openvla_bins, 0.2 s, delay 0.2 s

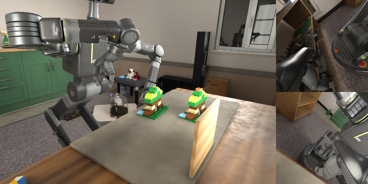R -134 -34 716, -1 95 31, -84 -17 51, 41, tips 15 19 124, 24 74 125, 6 75 125, -10 40 66, -21 39 60. L 20 176 1252, -1 95 31, 46 -27 84, 27, tips 16 -18 107, 16 -76 108, 6 -44 74, -10 -40 66, -21 -39 60. Base. Camera 1117, 1 -95 -31

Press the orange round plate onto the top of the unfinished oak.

128 128 128 128 128 128 109 128 128 128 128 128 128 128 128 128 128 128 128 128 128 128 109 159 117 128 128 128 72 128 128 128 128 128 128 128 128 128 128 128 128 128 128 128 128 128 128
